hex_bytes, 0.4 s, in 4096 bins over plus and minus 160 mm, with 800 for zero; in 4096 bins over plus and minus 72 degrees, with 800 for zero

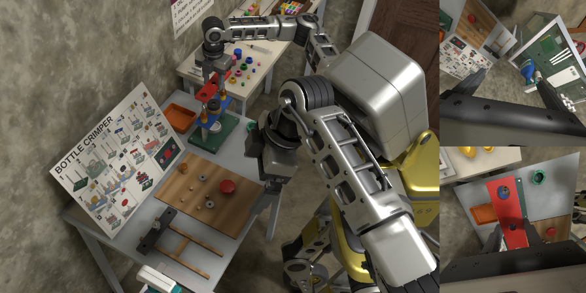R -23 923 1022, -1 100 0, 86 1 -50, 44. L 59 603 415, -29 96 0, 3 1 -100, 110. Base. Camera 1953, 0 78 63, 100 0 0

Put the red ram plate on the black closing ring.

8027F390B800800800B6A800800800800800800000800800800
